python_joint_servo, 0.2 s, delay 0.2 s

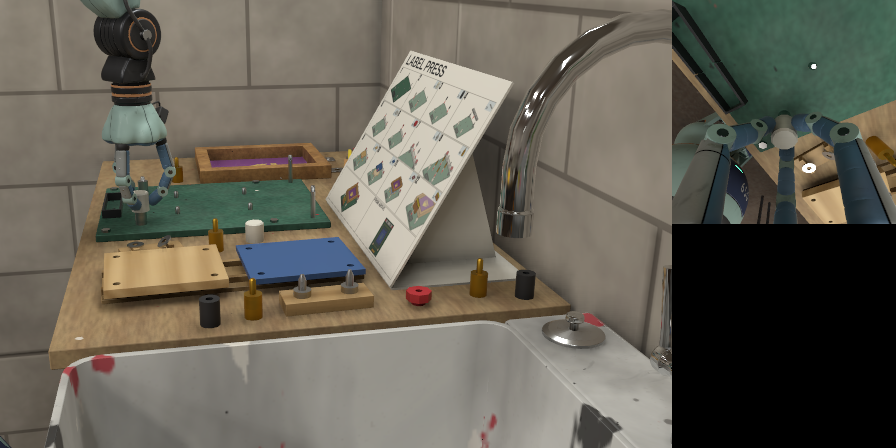R joints -39 13 136 -12 25 94, 236 208 55, 0 0 -100, 72 -70 0, 22, tips 0 -19 147, 18 7 146, -14 12 147. Torso joints 268. Base. Camera 543 -974 391, 0 95 -30, 100 0 1
arm.servo_j([-0.683, 0.220, 2.378, -0.211, 0.443, 1.641])
arm.gripper.move(0.022)
arm.move_thumb(0.000, -0.019, 0.147)
arm.move_index(0.018, 0.007, 0.146)
arm.move_middle(-0.014, 0.012, 0.147)
torso.move(0.268)
base.move(0.000, 0.000, 0.000)

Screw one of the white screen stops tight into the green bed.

arm.servo_j([-0.687, 0.217, 2.377, -0.224, 0.442, 2.414])
arm.gripper.move(0.007)
arm.move_thumb(0.000, -0.004, 0.140)
arm.move_index(-0.002, 0.005, 0.137)
arm.move_middle(-0.001, -0.007, 0.136)
